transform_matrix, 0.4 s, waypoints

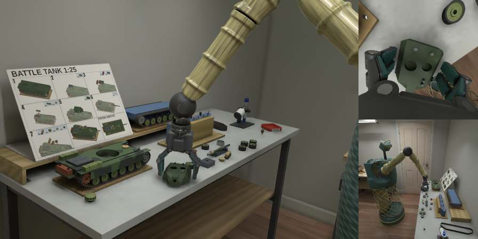R 709 -166 24, 0 0 -100, -89 -45 0, 101. Camera 119 772 512, 52 -81 -26, -83 -55 7
matrix: 0.451 -0.893 -0.002 0.709 -0.893 -0.451 -0.004 -0.166 0.003 0.004 -1.000 0.024; gripper: 0.101

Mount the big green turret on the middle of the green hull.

matrix: 0.454 -0.891 -0.001 0.710 -0.891 -0.454 -0.005 -0.166 0.004 0.003 -1.000 0.022; gripper: 0.084
